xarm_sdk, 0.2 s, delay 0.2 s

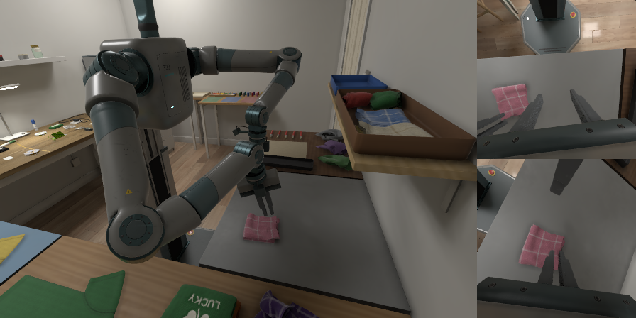R 491 -152 846, 18 24 -95, 93 27 24, 12. L 421 20 873, 1 0 -100, -8 100 0, 70. Camera 591 -768 1377, -27 85 -46, 96 28 -5
right.set_servo_cartesian([490.7, -151.5, 846.1, 165.7, -9.9, 108.4])
right.set_gripper_position(78)
left.set_servo_cartesian([420.9, 20.1, 872.7, -180.0, 0.4, -175.6])
left.set_gripper_position(467)

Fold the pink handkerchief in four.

right.set_servo_cartesian([457.5, -158.5, 855.4, 154.0, -16.8, 123.7])
left.set_servo_cartesian([421.1, 10.5, 869.3, -180.0, 0.4, -175.3])
